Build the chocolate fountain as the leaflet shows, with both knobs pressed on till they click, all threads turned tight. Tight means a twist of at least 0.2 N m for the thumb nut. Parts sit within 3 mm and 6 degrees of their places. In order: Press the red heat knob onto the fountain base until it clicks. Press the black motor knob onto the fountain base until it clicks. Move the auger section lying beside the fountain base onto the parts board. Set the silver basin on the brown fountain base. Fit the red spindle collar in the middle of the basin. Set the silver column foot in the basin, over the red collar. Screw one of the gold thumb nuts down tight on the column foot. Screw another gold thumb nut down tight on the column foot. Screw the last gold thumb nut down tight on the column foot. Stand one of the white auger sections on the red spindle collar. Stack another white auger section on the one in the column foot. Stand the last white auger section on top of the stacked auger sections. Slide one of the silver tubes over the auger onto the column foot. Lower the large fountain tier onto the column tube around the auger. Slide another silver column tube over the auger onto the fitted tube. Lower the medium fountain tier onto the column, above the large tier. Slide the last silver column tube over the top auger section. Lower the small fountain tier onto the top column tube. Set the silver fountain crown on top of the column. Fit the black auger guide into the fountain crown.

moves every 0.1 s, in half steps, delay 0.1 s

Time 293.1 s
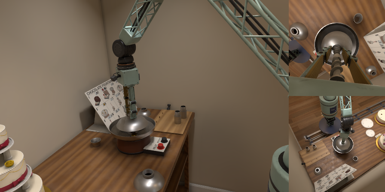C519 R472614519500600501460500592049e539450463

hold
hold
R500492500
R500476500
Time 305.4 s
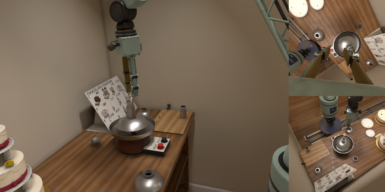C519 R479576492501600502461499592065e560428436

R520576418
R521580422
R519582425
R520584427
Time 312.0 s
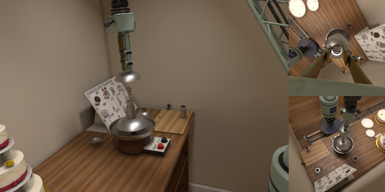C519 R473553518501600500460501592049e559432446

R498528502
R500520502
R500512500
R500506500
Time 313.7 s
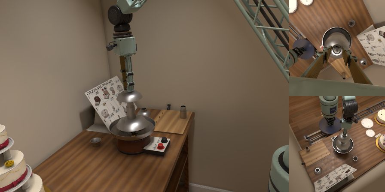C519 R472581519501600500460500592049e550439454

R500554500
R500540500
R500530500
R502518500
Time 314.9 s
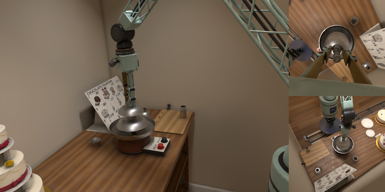C519 R473596519500600500460500592049e546443457

hold
R500500500
hold
R500498500
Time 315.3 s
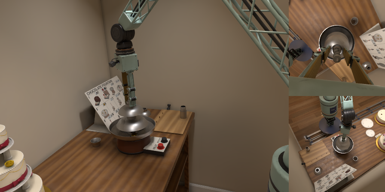C519 R473596519500600501460500592060e546443457

R500482500
R500460500
R500432500
R502414500
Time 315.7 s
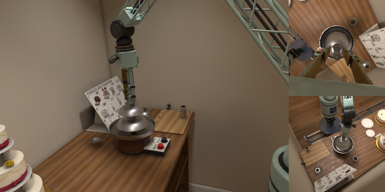C519 R473591519500600501460500592060e548442456

R510406508
R522410520
R541430539
R558454553
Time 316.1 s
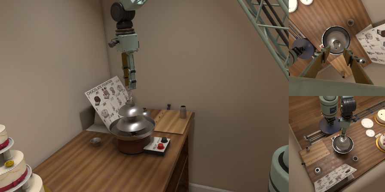C519 R476572522500600501460499592060e555436452

R571484569
R581504577500500498491
R586522578
R583534577
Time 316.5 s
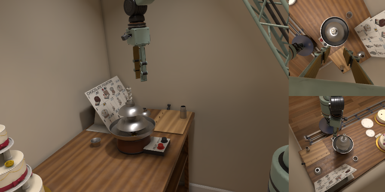C519 R491569536500600500460500592057e563434456

R580542573
R580548573
R580550571
R578554570
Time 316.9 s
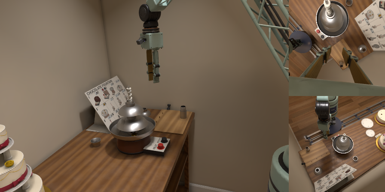C519 R508578551499600499460500592051e568437466

R575558568
R573560569
R573564569
R571566567
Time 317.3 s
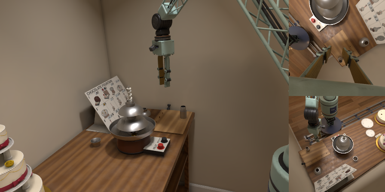C519 R525592568500600499460501592051e574444481

R573568565
R570570563
R568572562
R565574560
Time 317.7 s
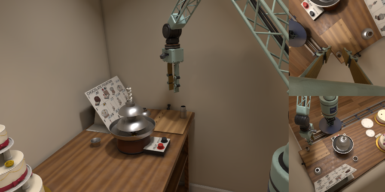C519 R538604579500600499460501592051e577449491

R558572555
R550570547
R538560537
R528554527
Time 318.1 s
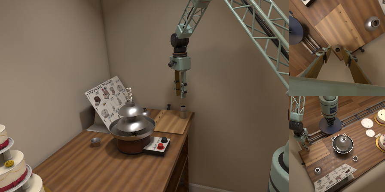C519 R550619590500600499460501592051e581459504

R518544517
R508538509502500500500
R502528502
R500520500
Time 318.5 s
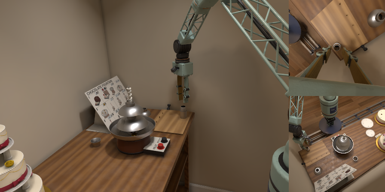C519 R553628593500600499460501592051e582465510

R500510500
R500506500
hold
hold
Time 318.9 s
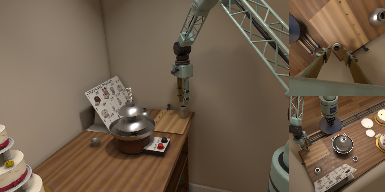C519 R553630593500600500460500592051e582466511

R500500500
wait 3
R500514500
R500528500
R500540500
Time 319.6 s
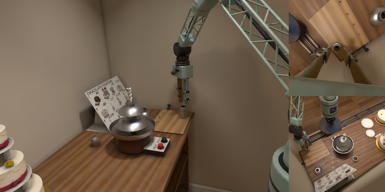C519 R553632593500600500460500592051e582466511

R500540500
R500532500
R500522502
R500510500
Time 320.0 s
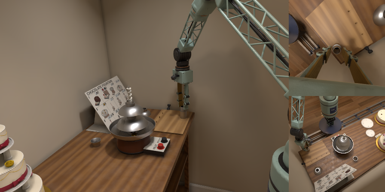C519 R553640594500600500460500592051e580471515

hold
hold
R500500500502500500472
hold
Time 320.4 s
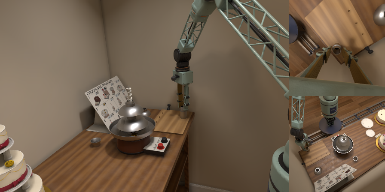C519 R553640594500600500460500592051e580471515

R500500500500500500500
hold
hold
hold
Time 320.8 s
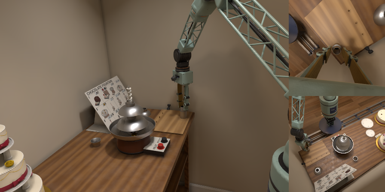C519 R553640594500600500460500592051e580471515

hold
hold
hold
hold
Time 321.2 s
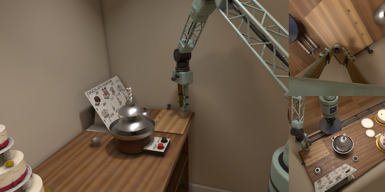C519 R553640594500600500460500592035e580471515

hold
hold
R500484500
R498466498
R490446490
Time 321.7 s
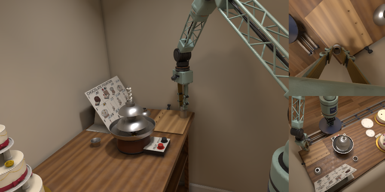C519 R553637593500600501460500592035e581470514

R478436480
R463424467
R452418455
R444416448
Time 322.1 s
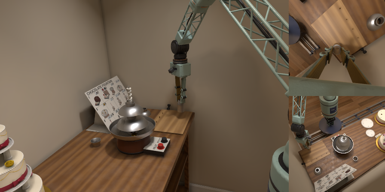C519 R548624588500600501460499592035e580462507

R440418445
R437420443
R437422443
R437424443
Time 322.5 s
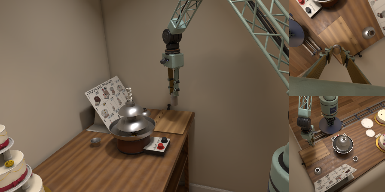C519 R535607577501600502460499592035e576451493

R437426442
R435426442
R435426440
R435426440
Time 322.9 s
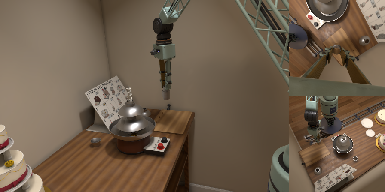C519 R522591565501600502460499592035e572443480

R433428440
R432430438
R432430438
R432430438
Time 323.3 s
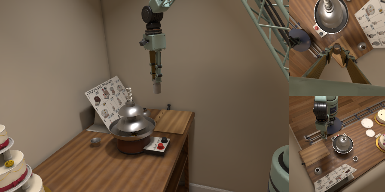C519 R508576552501600502460499592035e570437468

R430432439
R430436439
R430436437
R430438437
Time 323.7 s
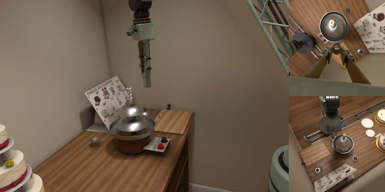C519 R494562538501600501460499592035e567433457

R430440437
R433450442
R440460447
R450474457
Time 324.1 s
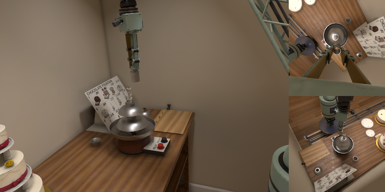C519 R480550525501600501460499592035e563431449

R460488465
R475506479
R487518488
R495522497
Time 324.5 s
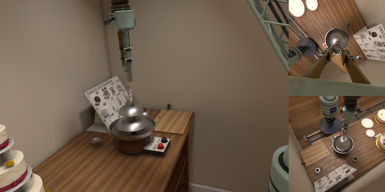C519 R473549519501600501460499592035e560431446

R498518500
R500512500
R500506500
hold
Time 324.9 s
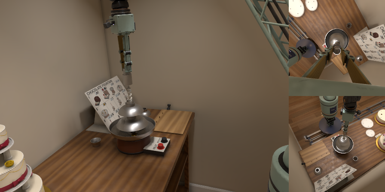C519 R472553519500600500460500592035e559432447

R500500500
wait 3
R500512500
R500530500
R500552500
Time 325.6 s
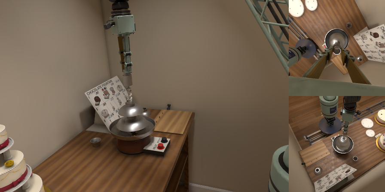C519 R472555519500600500460500592035e558432447

R500562500
R500568500
R500564500
R500552500
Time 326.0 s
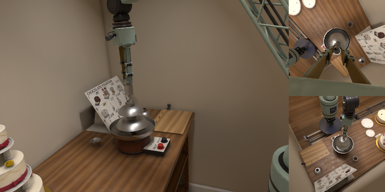C519 R472570519501600500460500592035e554436450

R500534500
R502522498
R500518500
R500516500
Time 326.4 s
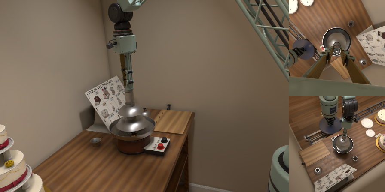C519 R472575519500600500460500592035e553437451

R500516500
R500510500
hold
hold
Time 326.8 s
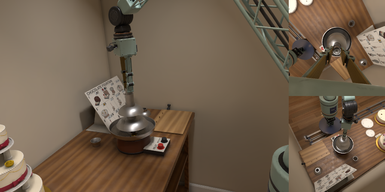C519 R472578519500600500460500592035e552437452

R500500500500500500511
hold
hold
hold
R500498500
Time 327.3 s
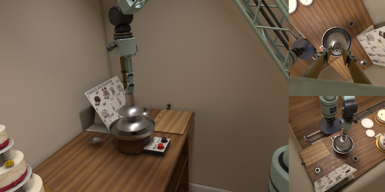C519 R472578519500600500460500592046e552437452

R500484500
R500466500
R502450508
R502448520
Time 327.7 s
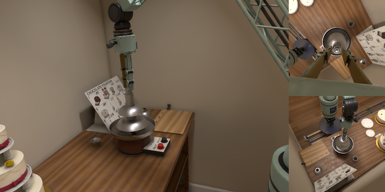C519 R472573519500600501460500592046e553436451

R505460544
R510478567
R513502591
R515522603
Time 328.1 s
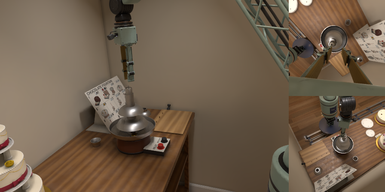C519 R474566532500600500460500592046e554438457

R514536607
R516542607502500500519
R515546603
R515552603
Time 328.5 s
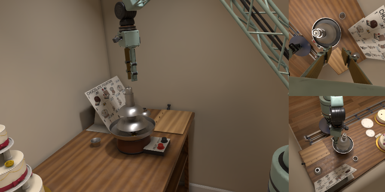C519 R477573551501600499460501592050e552446469

R515556601
R514558599
R514560597
R512562598
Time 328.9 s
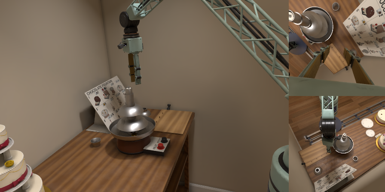C519 R479584572501600499460502592065e549458484

R514566595
R513568593
R513570591
R512574589
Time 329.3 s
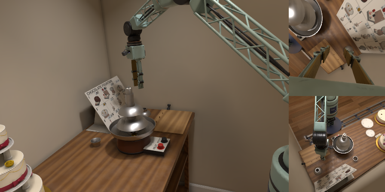C519 R482599594501600499460502592065e546478503

R514576587
R513578585
R511582582
R510584578
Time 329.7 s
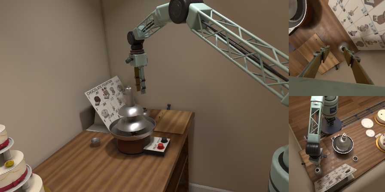C519 R484612609501600499460502592065e545492513

R509582565
R507576552
R505566536
R503558524
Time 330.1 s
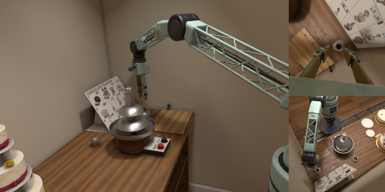C519 R486630622501600499460502592065e544515525

R503546514
R501538506
R500526502
R498516500
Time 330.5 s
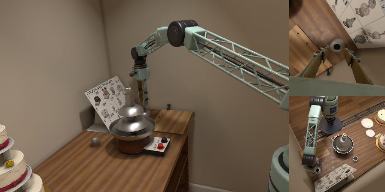C519 R487638624501600500460500592065e544519527

R498512500
R500508500
hold
R500500500
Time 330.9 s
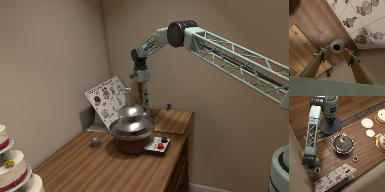C519 R487640624501600500460500592065e544519527

hold
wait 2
R500514500
R498528500
R498540500
